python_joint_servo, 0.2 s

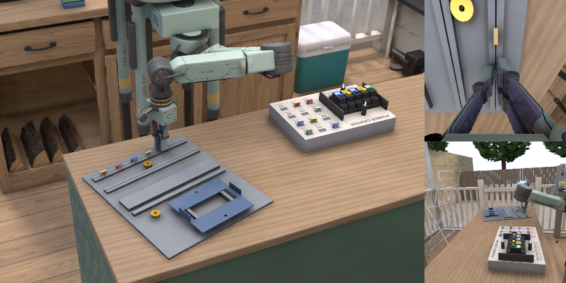R joints -32 108 75 128 67 90 -24, 510 -211 895, 0 0 -100, -96 -27 0, 5. Torso joints 587. Base. Camera 2031 -745 2005, -75 34 -56, 41 91 2
arm.servo_j([-0.555, 1.886, 1.308, 2.237, 1.166, 1.572, -0.426])
arm.gripper.move(0.005)
torso.move(0.587)
base.move(0.000, 0.000, 0.000)

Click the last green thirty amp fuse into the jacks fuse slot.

arm.gripper.move(0.000)
